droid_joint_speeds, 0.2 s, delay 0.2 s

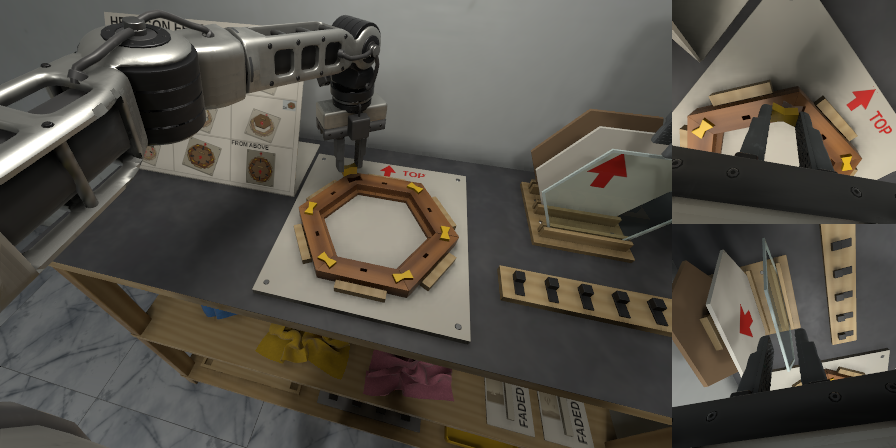R joints 96 38 -80 58 -93 104 -70, 564 -317 214, 0 0 -100, -100 1 0, 24. L joints 89 9 -100 42 -83 83 -115, 598 116 75, -1 0 -100, 55 -83 0, 27. Torso joints 415. Base. Camera 116 19 446, 65 16 -75, 25 -97 0

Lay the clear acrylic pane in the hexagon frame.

[0.00, 0.00, 0.00, 0.00, 0.00, 0.00, 0.00, 0.78, 0.00, -0.02, 0.00, -0.02, 0.00, 0.00, -0.02, 1.00, 0.000, 0.000, 0.000, 0.00]
